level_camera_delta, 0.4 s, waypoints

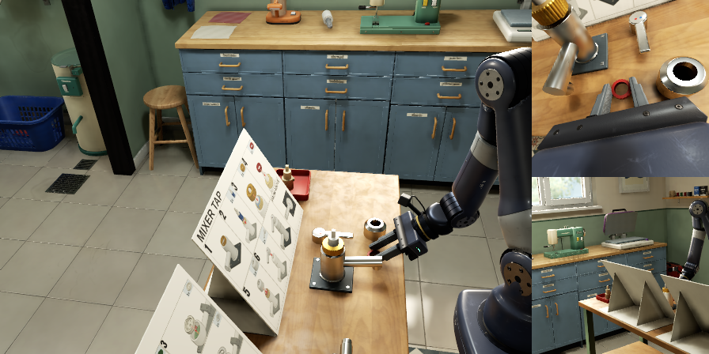R 224 833 833, -78 62 5, 7 0 100, 34. Camera 1649, -3 58 82, 100 6 0

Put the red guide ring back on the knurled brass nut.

R499458499500499498466
